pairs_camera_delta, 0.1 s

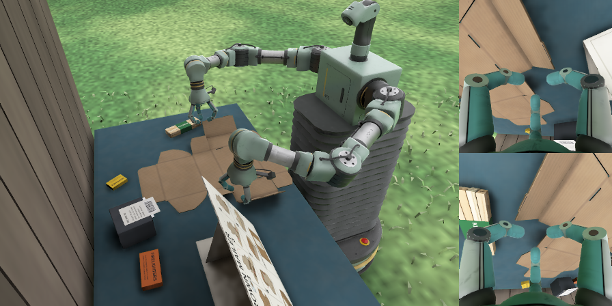R -117 -139 1465, 11 90 43, 32 38 -87, 40, tips 0 -28 133, 24 14 132, -24 14 133. L 36 130 1110, -3 65 76, 32 72 -61, 40, tips 0 28 133, 24 -14 132, -24 -14 132. Base. Camera 853, -3 -79 -61

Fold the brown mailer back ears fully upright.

R: position x=-21 y=+35 z=-24 rotation rx=+0.1 ry=-0.2 rz=+0.4 grip=+1 thumb thumb_x=+0 thumb_y=+0 thumb_z=+0 index index_x=+0 index_y=+0 index_z=+0 middle middle_x=+0 middle_y=+0 middle_z=+0 | L: position x=-41 y=+2 z=+24 rotation rx=-0.4 ry=-0.2 rz=+0.2 grip=+1 thumb thumb_x=+0 thumb_y=+0 thumb_z=+0 index index_x=+0 index_y=+0 index_z=+0 middle middle_x=+0 middle_y=+0 middle_z=+0 | base forward=+0 left=+0 turn_left=+0.0
